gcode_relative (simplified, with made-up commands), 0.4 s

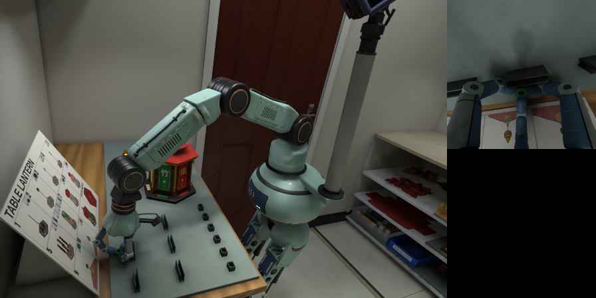R 634 194 13, 10 0 -100, 66 75 6, 17, tips 0 -17 132, 14 8 133, -14 8 132. Base. Camera 664 823 626, -40 -82 -40, -92 38 13

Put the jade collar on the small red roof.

G91 G1 X-10.0 Y-14.4 Z38.7 A0.0 B0.0 C4.0 S1.4
M100 (thumb) 0.0 2.3 -1.2
M100 (index) -1.4 -1.5 -1.1
M100 (middle) 1.6 -1.3 -1.1
